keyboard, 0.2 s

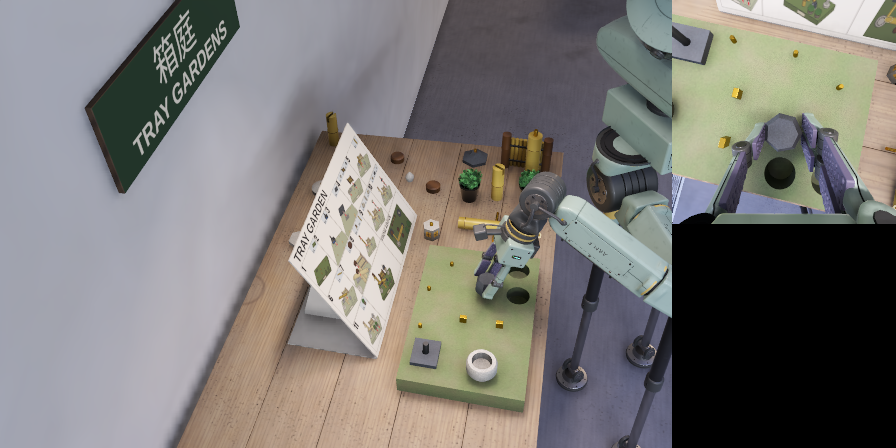R 200 1159 999, -35 94 2, 4 0 100, 44. Base. Camera 2091, -7 69 72, 100 10 0

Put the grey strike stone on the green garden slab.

> a1 f4 x8
